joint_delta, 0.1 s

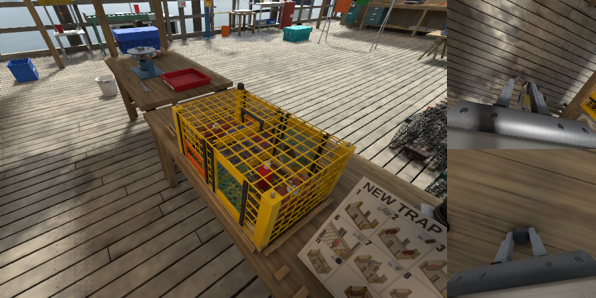R joints 45 73 -107 42 -38 30 -15, 286 -703 740, 20 -16 -97, -63 -78 0, 31. L joints 97 97 -83 125 -83 102 59, 290 400 1070, 0 0 -100, 50 -87 0, 32. Torso joints 462. Base. Head -13 40. Camera 123 -19 1345, 75 -17 -64, -23 -97 0

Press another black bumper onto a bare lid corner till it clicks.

R596577466612374506581469 B500500500 E501500
